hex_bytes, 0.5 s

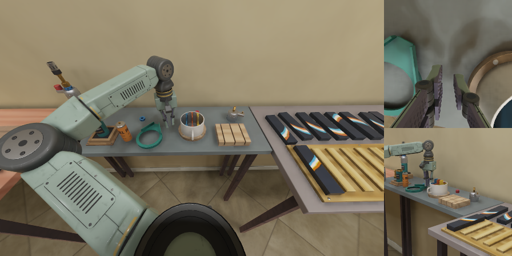R -107 410 449, 0 100 0, 96 0 28, 15. Camera 466, 0 71 71, 100 0 0

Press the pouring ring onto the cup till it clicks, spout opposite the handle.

7A16807D58018017D7DFF
